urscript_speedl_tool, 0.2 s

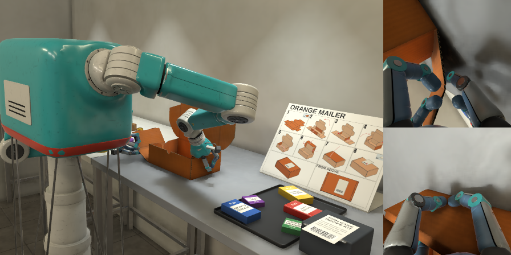R 82 419 1229, 38 87 32, -92 38 6, 12, tips 0 -10 119, 11 0 119, 0 15 118, -14 0 121. L -203 415 1385, 82 51 25, -34 80 -50, 5, tips 0 0 123, 20 0 91, 0 -19 91, -19 0 91. Base. Camera 448, 1 21 98, 100 -4 0

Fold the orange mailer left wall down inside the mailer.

speedl(in_tool([0.000, 0.000, 0.000, 0.00, 0.00, 0.00]), a=5) # right
rq_move(255) # right
set_thumb([0.000, 0.000, 0.000]) # right
set_index([0.000, 0.000, 0.000]) # right
set_middle([0.000, 0.000, 0.000]) # right
set_ring([0.000, 0.000, 0.000]) # right
speedl(in_tool([0.043, -0.032, -0.013, 0.60, 0.29, -0.01]), a=5) # left
rq_move(251) # left
set_thumb([0.000, 0.000, 0.000]) # left
set_index([0.000, 0.000, 0.000]) # left
set_middle([0.000, 0.000, 0.000]) # left
set_ring([0.000, 0.000, 0.000]) # left
set_base([0.000, 0.000, 0.00])
